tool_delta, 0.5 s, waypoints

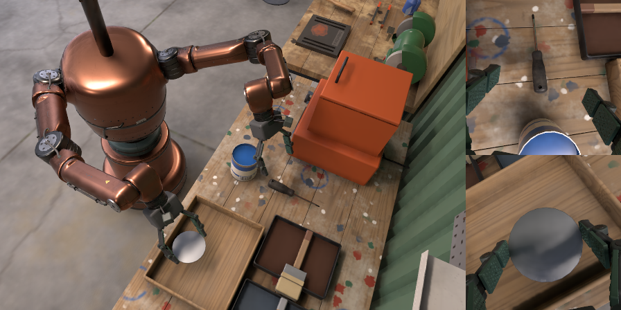R -87 1011 343, 45 79 -41, -67 0 -74, 102. L 199 950 619, 34 87 -36, -72 -1 -70, 119. Camera 1097, 4 83 56, 100 -5 0

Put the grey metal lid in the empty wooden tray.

R466508547499501501522 L516497567516486468442
